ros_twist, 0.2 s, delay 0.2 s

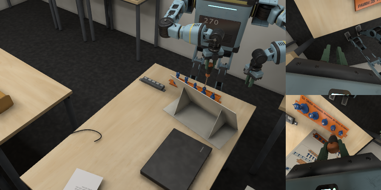R 407 25 982, 1 1 -100, -53 85 0, 31. L 328 277 865, 0 0 -100, -71 -71 1, 21. Base. Camera 1688 98 1898, -67 -27 -69, -37 93 0

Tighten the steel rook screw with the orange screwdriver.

right_twist: {linear: {x: 0.001, y: 0.000, z: 0.044}, angular: {x: -0.01, y: 0.00, z: 1.27}}
right_gripper: {position: 0.000}
left_twist: {linear: {x: 0.000, y: 0.000, z: 0.000}, angular: {x: 0.00, y: 0.00, z: 0.00}}
left_gripper: {position: 0.021}
cmd_vel: {linear: {x: 0.000, y: 0.000}, angular: {z: 0.00}}
